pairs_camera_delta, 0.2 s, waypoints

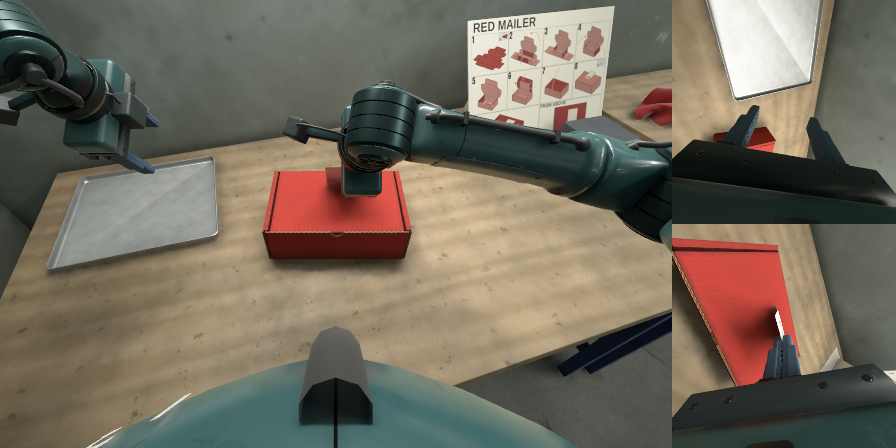R 23 -91 511, -9 1 100, -1 -100 1, 0. L -292 -123 489, -1 18 98, -1 -98 18, 67. Base. Head 0 48. Camera 1269, 0 -67 -74

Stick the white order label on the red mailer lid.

R: position x=+2 y=+20 z=+9 rotation rx=+0.1 ry=-0.1 rz=+0.0 grip=+1 | L: position x=+0 y=+0 z=+0 | base forward=+0 left=+0 turn_left=+0.0 | head pan=+0.1 tilt=-0.1
